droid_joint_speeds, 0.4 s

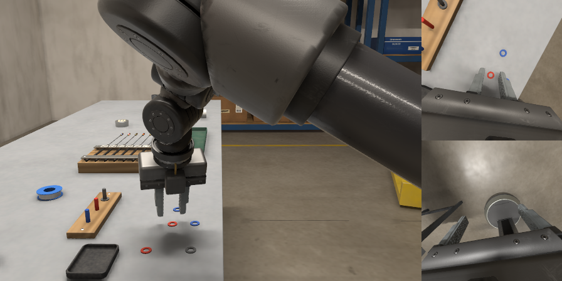R joints 147 -14 -126 88 -35 56 -158, 451 67 984, 0 0 -100, 0 -100 0, 110. L joints -16 123 -3 94 -46 18 128, 490 646 884, 36 10 -93, 26 -97 0, 31. Torso joints 535. Camera -122 555 1175, 97 3 -26, 2 -100 -1

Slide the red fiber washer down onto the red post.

[0.00, 0.00, 0.00, 0.01, 0.00, 0.00, 0.00, 0.00, -0.06, -0.06, 0.01, 0.03, 0.04, -0.09, 0.00, 0.72, 0.000]
